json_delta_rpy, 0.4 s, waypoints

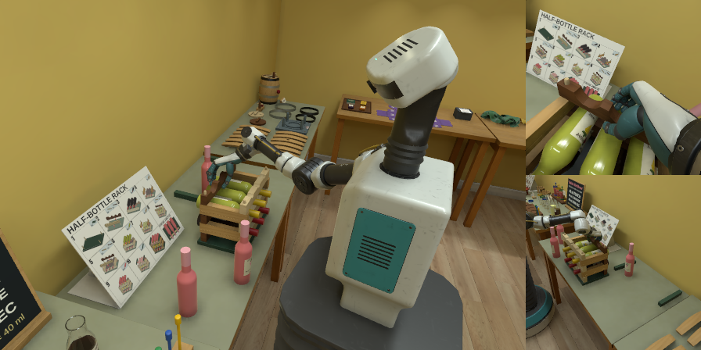R 625 -368 211, 1 39 -92, 94 31 15, 33, tips 15 23 124, 21 71 125, 4 71 125, -12 71 121, -27 73 109. Base. Camera -26 596 902, 38 -79 -48, -88 -47 7

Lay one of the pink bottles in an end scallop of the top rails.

{"arm": {"position": {"x": -2.1, "y": 2.2, "z": 50.4}, "rotation": {"roll": 0.7, "pitch": -0.1, "yaw": -0.1}, "thumb": {"thumb_x": 0.1, "thumb_y": 0.9, "thumb_z": 0.1}, "index": {"index_x": 0.0, "index_y": -0.4, "index_z": 0.0}, "middle": {"middle_x": 0.0, "middle_y": 0.0, "middle_z": 0.1}, "ring": {"ring_x": 0.0, "ring_y": 0.3, "ring_z": 0.0}, "little": {"little_x": 0.0, "little_y": 0.2, "little_z": 0.0}}, "base": {"forward": -0.2, "left": 0.7, "turn_left": 0.0}}
